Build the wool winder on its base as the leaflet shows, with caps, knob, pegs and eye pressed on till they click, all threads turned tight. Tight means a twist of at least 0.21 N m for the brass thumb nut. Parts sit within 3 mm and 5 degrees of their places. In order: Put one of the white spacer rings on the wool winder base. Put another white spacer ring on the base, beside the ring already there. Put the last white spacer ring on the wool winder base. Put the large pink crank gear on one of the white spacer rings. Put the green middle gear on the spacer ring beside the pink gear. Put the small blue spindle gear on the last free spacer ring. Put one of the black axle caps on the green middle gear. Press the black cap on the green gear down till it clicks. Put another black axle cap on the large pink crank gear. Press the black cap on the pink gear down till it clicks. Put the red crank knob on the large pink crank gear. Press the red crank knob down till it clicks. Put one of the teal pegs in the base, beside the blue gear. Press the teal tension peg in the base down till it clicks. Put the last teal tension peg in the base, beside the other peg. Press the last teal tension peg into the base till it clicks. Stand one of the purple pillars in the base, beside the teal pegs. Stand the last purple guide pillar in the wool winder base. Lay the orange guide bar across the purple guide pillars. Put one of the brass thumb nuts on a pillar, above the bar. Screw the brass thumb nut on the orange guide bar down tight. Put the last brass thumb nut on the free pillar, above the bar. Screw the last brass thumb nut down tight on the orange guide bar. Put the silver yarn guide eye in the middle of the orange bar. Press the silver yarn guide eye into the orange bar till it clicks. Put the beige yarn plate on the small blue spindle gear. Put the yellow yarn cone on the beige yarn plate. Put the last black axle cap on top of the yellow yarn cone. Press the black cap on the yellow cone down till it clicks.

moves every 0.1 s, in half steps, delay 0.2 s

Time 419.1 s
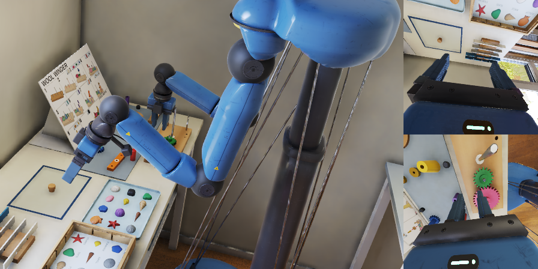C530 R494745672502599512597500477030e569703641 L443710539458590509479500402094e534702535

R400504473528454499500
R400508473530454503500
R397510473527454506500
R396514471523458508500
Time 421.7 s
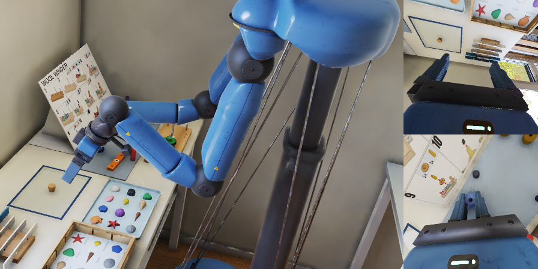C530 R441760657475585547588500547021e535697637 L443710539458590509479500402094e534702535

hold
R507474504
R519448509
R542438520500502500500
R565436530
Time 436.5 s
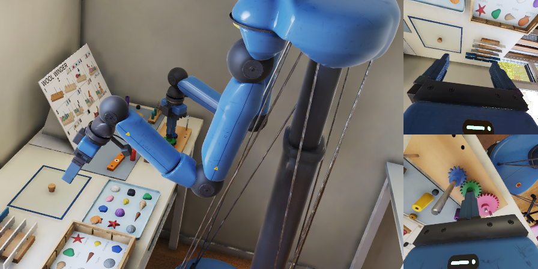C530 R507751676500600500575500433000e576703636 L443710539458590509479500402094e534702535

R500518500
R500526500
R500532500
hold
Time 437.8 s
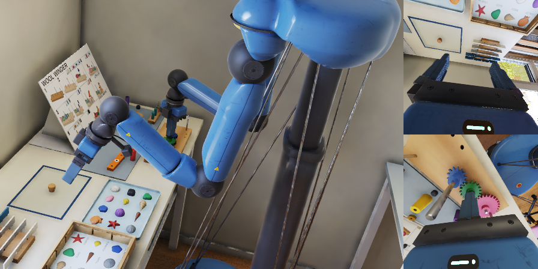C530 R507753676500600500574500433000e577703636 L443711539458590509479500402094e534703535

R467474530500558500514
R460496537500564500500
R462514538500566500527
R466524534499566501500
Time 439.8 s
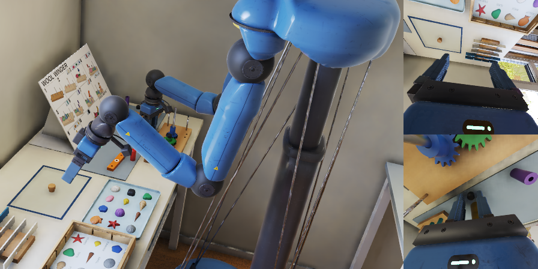C530 R487766695500600500447500415029e553701651 L443710539458590509479500402094e534702535

R500502500
hold
R500500500500500500471
hold
hold
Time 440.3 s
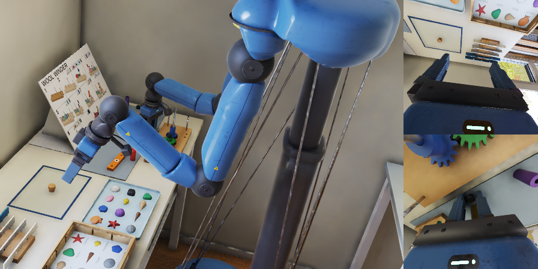C530 R487768695500600500447500415029e553701651 L443710539458590509479500402094e534702535

hold
hold
hold
hold
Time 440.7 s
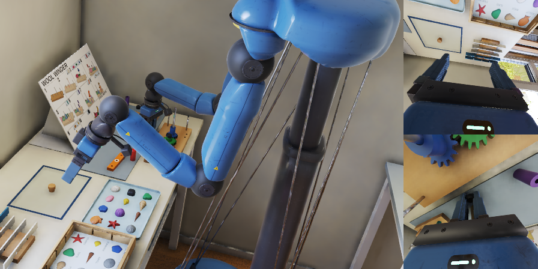C530 R487768695500600500447500415017e553701651 L443710539458590509479500402094e534702535

hold
R504478490500492500500
R510456477500480500500
R518454460500458500500
R526462445500438500500
R528470444500428500500
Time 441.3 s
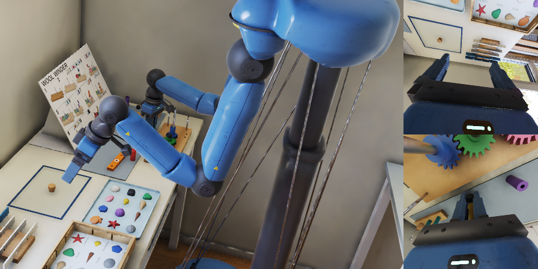C530 R488762692500600500457500410017e555702650 L443710539458591509479500402094e534702535

R526476448500426500500
R524480451499426499500
R522482452499426499500
R522482452500428500500
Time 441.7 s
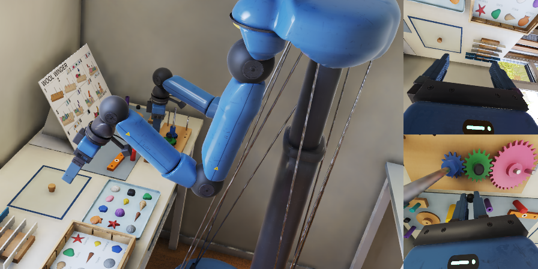C530 R494755680499600501511501401017e564703643 L443710539458590509479500402094e534702535

R524482448500428500500
R526482442500426500500
R529486439500430500500
R525498450499448499500
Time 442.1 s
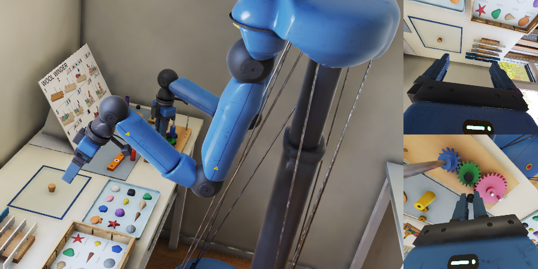C530 R499751669500600500562501421017e572703640 L443710539458590509479500402094e534702535

R518510463499468499500
R508510480500486500500
hold
hold
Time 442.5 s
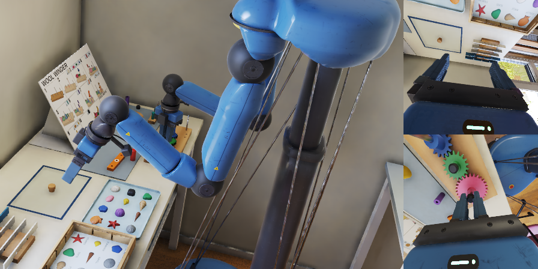C530 R504751659500600500585500447017e580702638 L443710539458590509479500402094e534702535

hold
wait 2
R500506500
R500512500
R501512501
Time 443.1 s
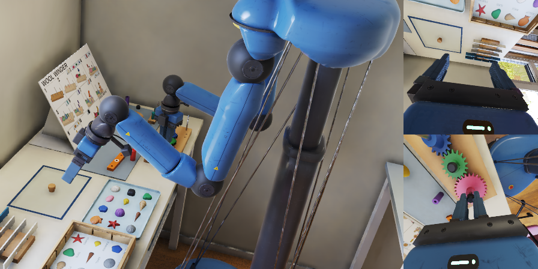C530 R504752659500600500585500447017e580702638 L443710539458590509479500402094e534702535

R501512501
R500514500
R500514500
R500508500
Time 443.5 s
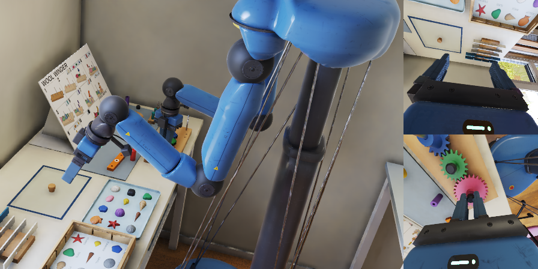C530 R504755659500600500585500447017e581702637 L443710539458590509479500402094e534702535

hold
hold
R501504499500500500510
hold
hold
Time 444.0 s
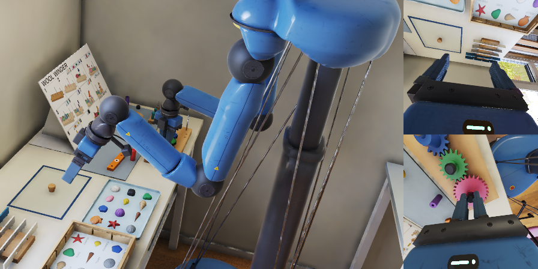C530 R504756659500600500585501447017e581702637 L443710539458590509479500402094e534702535

hold
R500492500
R500478500
R500474500
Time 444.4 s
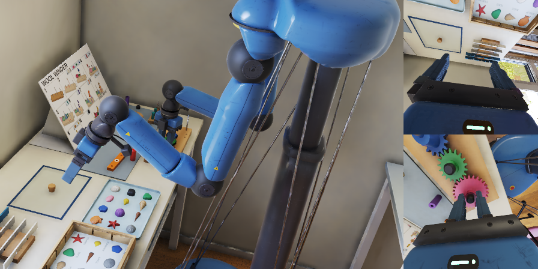C530 R504756659500600500585501447027e581702637 L443710539458590509479500402094e534702535

R500480500
R501488501
hold
hold
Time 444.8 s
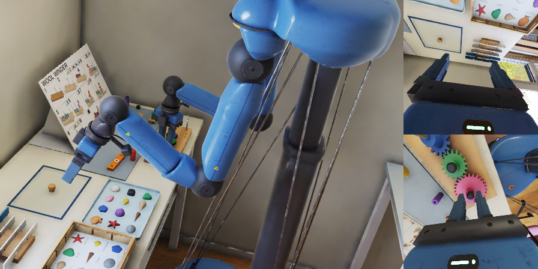C530 R504752659500600500585501447027e581702638 L443710539458590509479500402094e534702535

R500500500499500499473
hold
R500500500500500500500
hold
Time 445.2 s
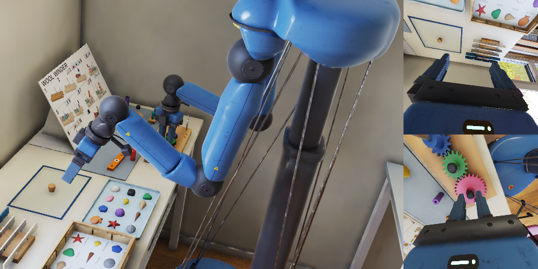C530 R504751659500600500585500447027e580702638 L443710539458590509479500402094e534702535

hold
hold
hold
R500504500
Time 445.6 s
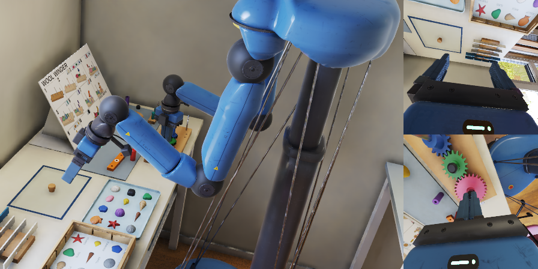C530 R504751659500600500585500447000e580702638 L443710539458590509479500402094e534702535

R500510500
R500516500
R500518500
R500526500
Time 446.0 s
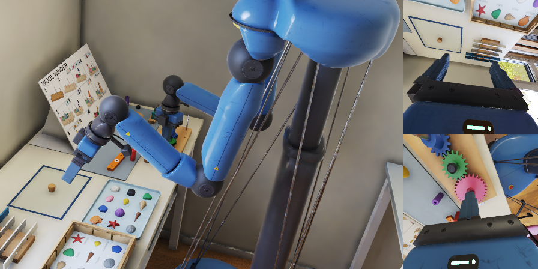C530 R504752659500600500585500447000e580702638 L443710539458590509479500402094e534702535

R500532500
R500532500
hold
hold
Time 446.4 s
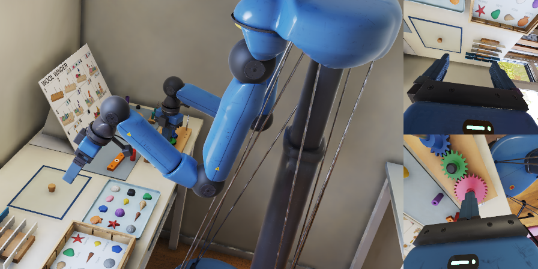C530 R504753659499600501585501447000e580702638 L444710539458590509479500402094e534702535

R500514500
R499496499499498499510
R491476495499496499507
R480460489500494500523
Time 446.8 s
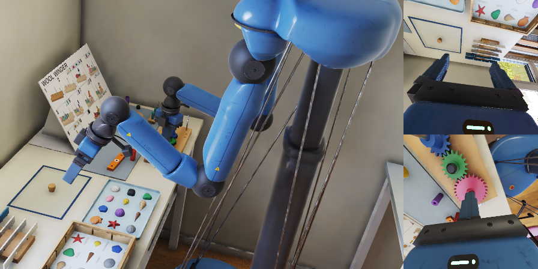C530 R504753659500600501585501447000e580702638 L444710539458590509479500402094e534702535

R457464479500486500500
R432480470500476500527
R421496468500472500500
R419510466500470500500
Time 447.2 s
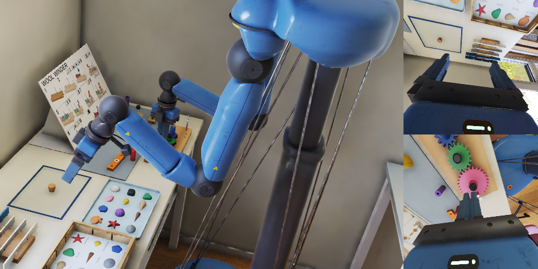C530 R499747656500600500588500453004e575703639 L443710539458590509479500402094e533702535

R424524467499472501500
R435534473499478501500
R461538483499486501500
R486536492
